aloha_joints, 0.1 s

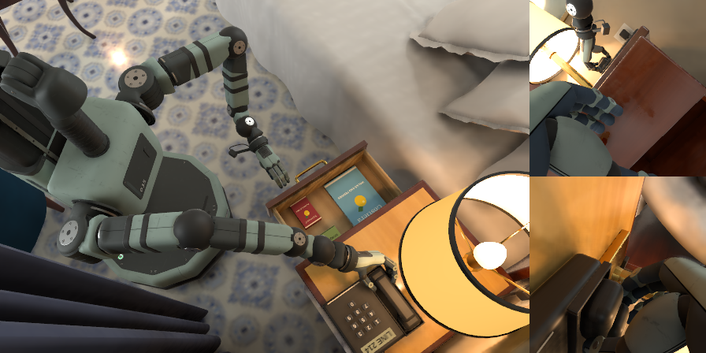R joints 113 -10 2 51 8 0 -58, 784 -149 180, 58 -55 -61, 70 71 2, 38, tips 12 13 104, 17 63 105, 3 64 106, -11 58 102. L joints 88 49 22 115 -60 9 -113, 451 127 23, 48 -48 -74, -53 51 -68, 64, tips 13 -1 104, 17 -77 106, 3 -78 106, -11 -77 102. Torso joints 330. Camera 613 -326 1247, -15 35 -92, 97 21 -8
[1.535, 0.859, 0.385, 2.000, -1.048, 0.154, -1.970, 0.80, 0.013, -0.001, 0.104, 0.017, -0.077, 0.106, 0.003, -0.078, 0.106, -0.011, -0.077, 0.102, 1.965, -0.171, 0.041, 0.895, 0.148, 0.007, -1.010, 0.48, 0.012, 0.013, 0.104, 0.017, 0.063, 0.105, 0.003, 0.064, 0.106, -0.011, 0.058, 0.102, 0.330]

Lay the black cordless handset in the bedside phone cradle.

[1.535, 0.859, 0.385, 2.000, -1.048, 0.154, -1.970, 0.80, 0.012, -0.002, 0.104, 0.017, -0.078, 0.106, 0.003, -0.078, 0.105, -0.011, -0.078, 0.102, 1.966, -0.172, 0.041, 0.897, 0.149, 0.008, -1.010, 0.48, 0.012, 0.012, 0.104, 0.017, 0.064, 0.105, 0.003, 0.065, 0.106, -0.011, 0.059, 0.102, 0.330]
